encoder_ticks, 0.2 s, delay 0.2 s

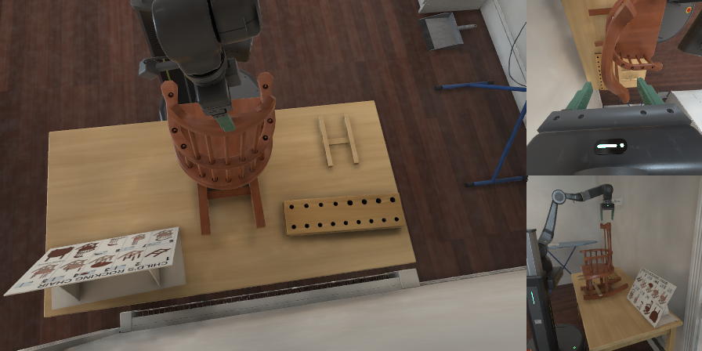R joints 77 34 39 12 108 90, 163 -551 672, 20 6 -98, -28 96 0, 82. Torso joints 539. Base. Camera 231 -891 1303, 3 32 -95, 99 12 7
2930,2433,2488,2189,3275,3069,82,539,0,0,2048

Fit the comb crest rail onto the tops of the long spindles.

2937,2289,2681,2187,3229,3052,90,539,0,0,2048
